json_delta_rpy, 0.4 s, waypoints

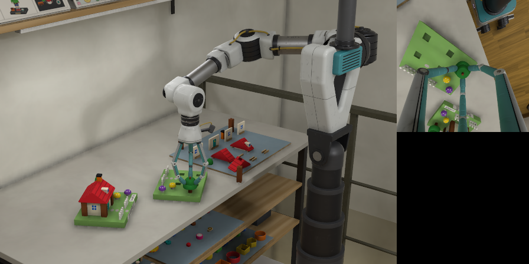R 361 273 69, 0 0 -100, -64 77 0, 31, tips 0 -22 199, 18 11 199, -19 10 200. Base. Camera -922 1676 1001, 62 -69 -37, -75 -66 0

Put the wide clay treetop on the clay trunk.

{"arm": {"position": {"x": -0.4, "y": -0.3, "z": -1.4}, "rotation": {"roll": 0.1, "pitch": 0.0, "yaw": 0.0}, "grip": 0.20, "thumb": {"thumb_x": 0.0, "thumb_y": -2.3, "thumb_z": 0.2}, "index": {"index_x": 1.1, "index_y": 0.6, "index_z": 0.1}, "middle": {"middle_x": -2.2, "middle_y": 1.5, "middle_z": 0.0}}, "base": {"forward": -0.1, "left": -0.2, "turn_left": 0.0}}
